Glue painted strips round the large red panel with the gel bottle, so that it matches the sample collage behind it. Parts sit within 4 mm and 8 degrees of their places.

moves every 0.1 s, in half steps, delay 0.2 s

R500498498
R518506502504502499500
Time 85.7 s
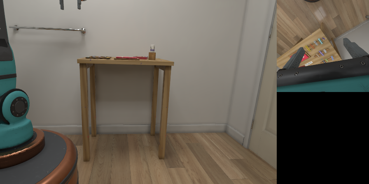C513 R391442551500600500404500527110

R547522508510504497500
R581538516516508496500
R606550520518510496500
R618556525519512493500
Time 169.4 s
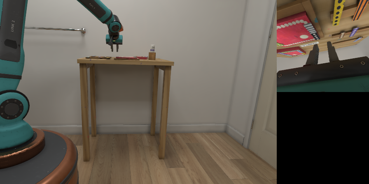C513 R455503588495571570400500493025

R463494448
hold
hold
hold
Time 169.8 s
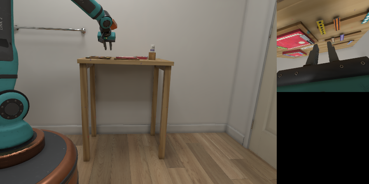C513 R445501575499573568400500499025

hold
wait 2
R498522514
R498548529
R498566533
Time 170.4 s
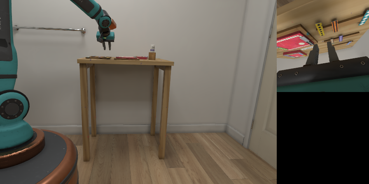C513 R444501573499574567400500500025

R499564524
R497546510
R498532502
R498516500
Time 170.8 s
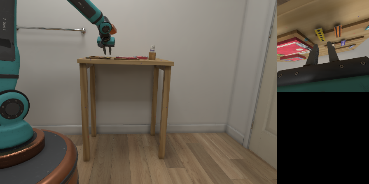C513 R444509578499574567400500499025

hold
hold
R500500498500500500497
R500500498500500500497
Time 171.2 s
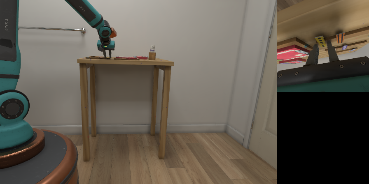C513 R444514578500574567400500500025

R498500498500500500497
R498500498500500500497
R498500498500500500497
R498500498500500500497
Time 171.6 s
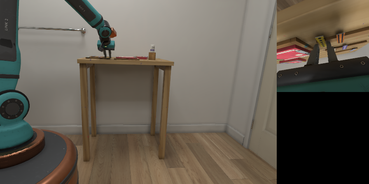C513 R444514578500574568400500500020

R498500498498500500497
R498500498498500500497
hold
R498500500500500500497
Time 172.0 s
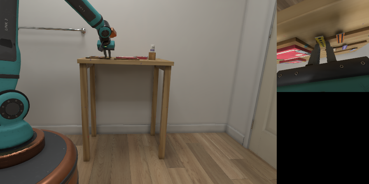C513 R444514578500574568400500500017

R500500500500500500497
R500500500500500500497
R500500498500500500497
R498500498500500500497
R498500498500500500497
R498500498500500500497
R498500498500500500497
hold
R502486498500506500500
R506462499498516500497
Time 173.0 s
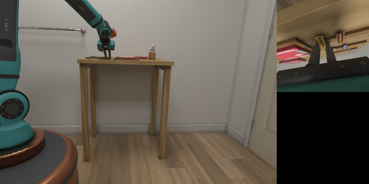C513 R444514578500574568400500500017

R514444498498530500500
R524438497500542498500
R530446496500552498500
R532462496502554498500
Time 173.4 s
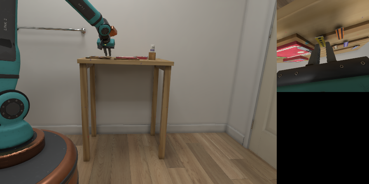C513 R445510578504574567400499507017

R534472496502554500497
R533480494502552500497
R533486494500550500497
R533490494500550498497
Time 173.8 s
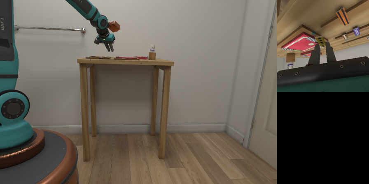C513 R450503578524574563407500536017

R533496494500554498497
R537498491500558498497
R541500491500562500497
R543500490502566498497
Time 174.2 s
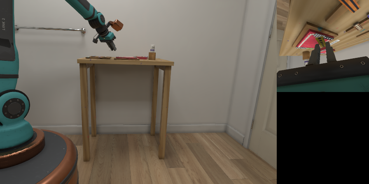C513 R456502577541574553421500562017

R541506489500568498497
R541510489500570498497
R537520489500568500497
R535532487500568500497
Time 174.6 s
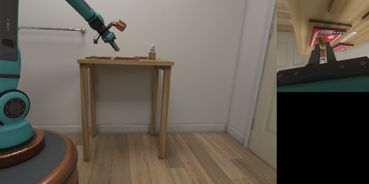C513 R462502576556574537445500583017

R527530488500554500497
R515518492500532498497
R505506495500514498497
hold
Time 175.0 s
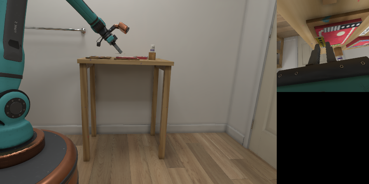C513 R469507574566574511485499599017

R498498500500500500497
R498498500498500500497
R498496498500500500497
R498500498500500500497
